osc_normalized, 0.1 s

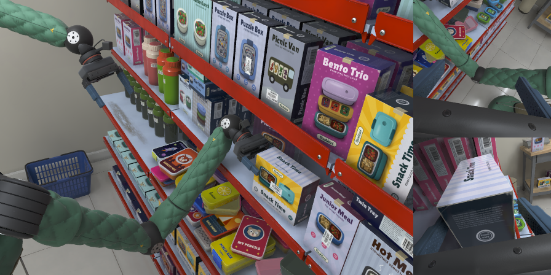R 543 -809 110, -62 -76 -19, -78 63 0, 105. L 494 -310 293, -24 -66 -71, -94 35 0, 110. Camera -438 -847 832, 81 21 -55, 27 -96 4

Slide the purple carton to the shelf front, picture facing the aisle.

[0.066, 0.085, 0.016, -0.001, 0.013, 0.026, -0.96, 0.000, 0.000, 0.000, 0.000, 0.000, 0.000, -1.00]
